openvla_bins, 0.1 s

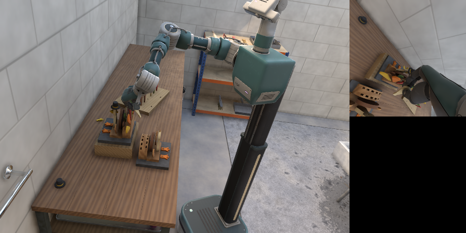R -180 -40 1213, 14 50 86, -95 -16 25, 1, tips 15 38 124, 24 54 126, 6 54 125, -10 43 56, -22 42 50. Base. Camera 960, 13 -83 -54

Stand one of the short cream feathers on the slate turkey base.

128 146 124 133 130 125 0 128 128 128 128 128 128 128 128 128 128 128 128 128 128 128 128 128 128
